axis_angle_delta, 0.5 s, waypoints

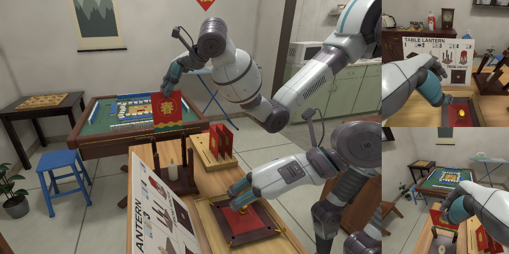R 794 -263 371, 51 -3 -86, -5 -100 1, 0, tips 22 47 153, 34 66 155, 9 67 154. L 663 111 208, 14 -53 -84, -97 -24 -1, 57, tips 22 -20 153, 30 -97 154, 5 -97 154. Camera 888 447 576, -22 -87 -44, -97 26 -3

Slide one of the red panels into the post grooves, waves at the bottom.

right position: 0.4 -0.1 -1.7; thumb: 0.1 0.8 -0.2; index: -0.1 -0.4 -0.2; middle: -0.1 -0.3 -0.2
left position: 0.1 -0.1 0.0; gripper: 5.7; thumb: 0.0 0.0 0.0; index: 0.0 -0.1 0.0
